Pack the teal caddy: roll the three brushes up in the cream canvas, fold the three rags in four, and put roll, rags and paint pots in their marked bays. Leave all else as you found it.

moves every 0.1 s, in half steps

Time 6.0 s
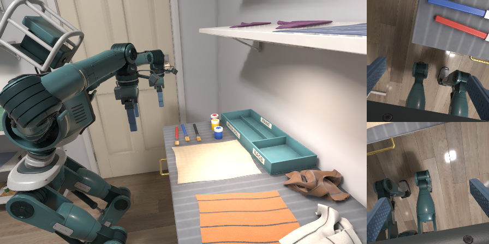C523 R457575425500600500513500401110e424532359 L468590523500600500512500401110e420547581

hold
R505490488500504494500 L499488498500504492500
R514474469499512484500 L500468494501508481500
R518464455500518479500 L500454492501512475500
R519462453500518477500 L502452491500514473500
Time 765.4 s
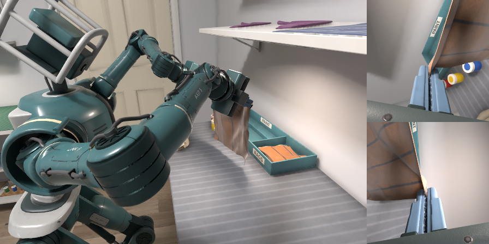C523 R547561414565550557546414523002e481543314 L523561465572550547454586478002e456518509

R505502503501500498500 L507502502
hold
R499500498
hold
R500500500
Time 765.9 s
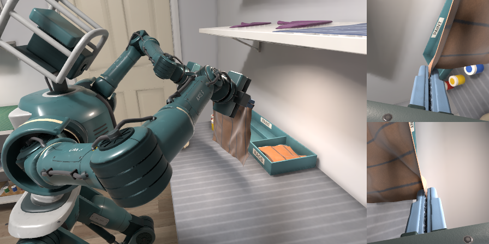C523 R548562414565549558545414522002e481544314 L524561466572550548455586479002e457518509

hold
hold
hold
hold
hold
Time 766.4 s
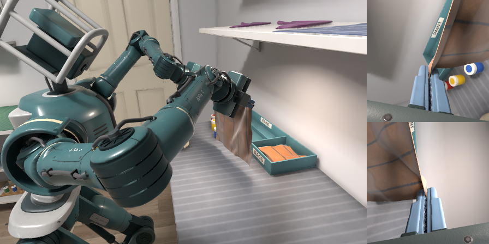C523 R548562414565549558545414522002e481544314 L524561466572550548454586479002e457518509

hold
hold
hold
hold
hold
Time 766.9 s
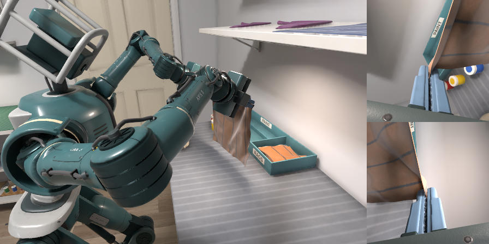C523 R548562414565549558545414522002e481544314 L524561466572550548455586479002e457518509

hold
hold
hold
hold
hold
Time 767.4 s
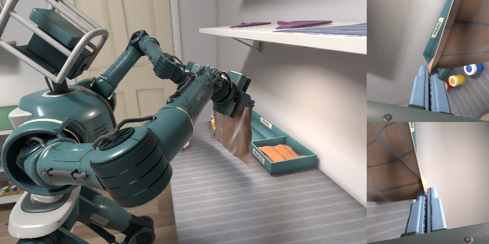C523 R548562414565549558545414522002e481544314 L524561466572550548455586479002e457518509

hold
hold
hold
hold
hold
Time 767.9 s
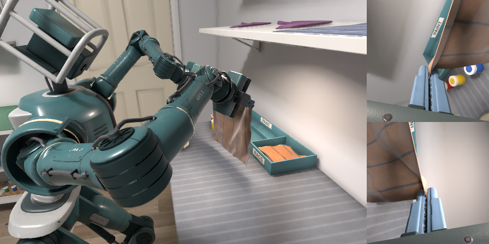C523 R548562414565549558545414522002e481544314 L524561466572550548455586479002e457518509

hold
L498502501
R497506497 L496506499
R493514496501500502500 L493512498
R493516496 L493516496499500502500
R490516495499500502500 L490518495
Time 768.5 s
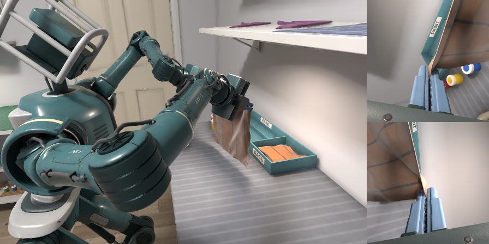C523 R547564413565549558546414522002e480545313 L523563465572550548454586479002e457519509

R480524489496500507500 L480524489496500507500
R468530484493500512500e488496487 L468528484495500512500
R464532484492500515500 L464530484494500514500
R462530484492500515500 L464532484492500515500
R463538482492500517500 L461538482491500517500e505504496
